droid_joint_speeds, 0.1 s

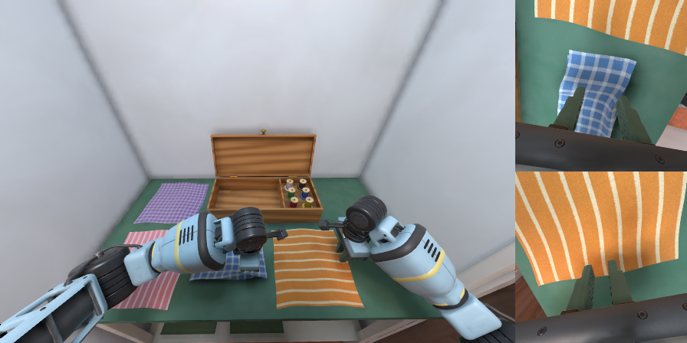R joints 42 36 -29 110 46 -111 -52, 424 -271 57, -1 -1 -100, 100 1 -1, 20. L joints 68 15 -71 107 45 -104 -12, 405 20 74, 16 1 -99, -99 0 -16, 44. Torso joints 476. Base. Head 0 38. Camera 152 0 609, 79 0 -62, 0 -100 0

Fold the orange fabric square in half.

[0.00, 0.00, 0.00, -0.01, 0.00, 0.00, 0.00, 0.82, 0.10, -0.61, 0.02, -0.85, 0.15, 0.04, -0.14, 0.60, 0.000, 0.000, 0.000, 0.00, 0.00, 0.00]
